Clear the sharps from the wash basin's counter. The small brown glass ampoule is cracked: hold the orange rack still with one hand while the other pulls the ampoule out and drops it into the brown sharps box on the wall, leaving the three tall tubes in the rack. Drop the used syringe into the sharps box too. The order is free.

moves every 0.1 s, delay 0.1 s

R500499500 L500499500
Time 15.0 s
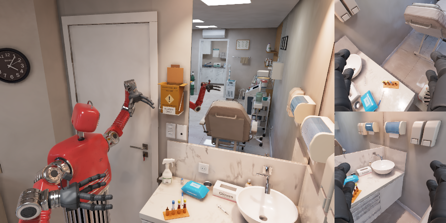C517 R445630420592507539540496408126t518426647i518574647m482574647r482426647e371704408 L461598576540550423409528470126t518574647i518426647m482426647r482574647e422628675

L501500500
L506503499
L514508498500499501500
L524515496500498503500
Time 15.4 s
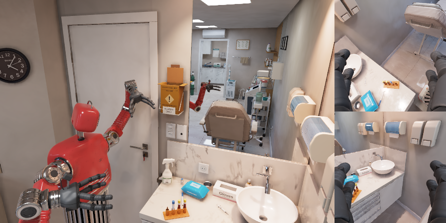C517 R445630420592507539540496408126t518426647i518574647m482574647r482426647e371704408 L463599575541550423409528470126t518574647i518426647m482426647r482574647e423628675

L533523495500497504500e517510499
L540531493500497504500e522514498
L544540492501497504500e523517498
L545548491501497504500e523521498
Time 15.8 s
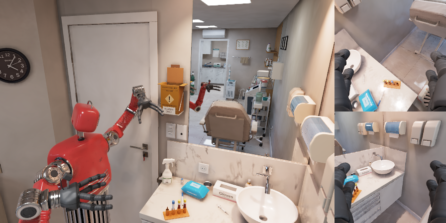C517 R445630420592507539540496408126t518426647i518574647m482574647r482426647e371704408 L478611573540552425409522466126t518574647i518426647m482426647r482574647e429632675

L544556490501496505500e523525498
L540563490501497505500
L534567490501498504500
L528570490501498504500
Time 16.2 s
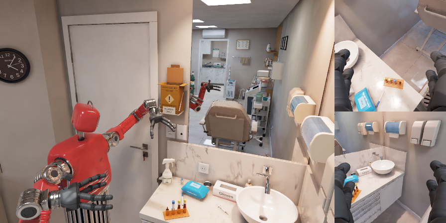C517 R445630420592507539540496408126t518426647i518574647m482574647r482426647e371704408 L497637568539557428409516463126t518574647i518426647m482426647r482574647e438642674

L519570491501498504500
L512569491501499504500
Re500501501 L505564491501500503500e504531499
L499559492501500503500e499525500
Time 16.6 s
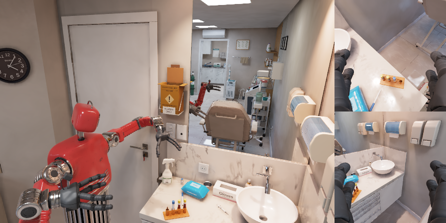C517 R445630420592507539540496408126t518426647i518574647m482574647r482426647e371704408 L505667564537560429408511462126t518574647i518426647m482426647r482574647e444657673

L495551494500500503500e496524501
L493541495500500502500e497522499
L493532496500501502500e496518501
L494522497
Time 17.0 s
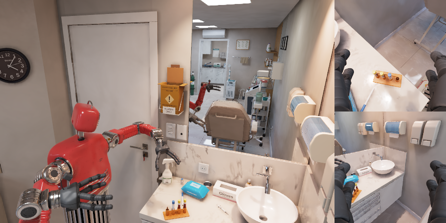C517 R445630420592507539540496408126t518426647i518574647m482574647r482426647e371704408 L503689561534562429408508462126t518574647i518426647m482426647r482574647e443667673

L495513498
L497504499
L499501500
hold
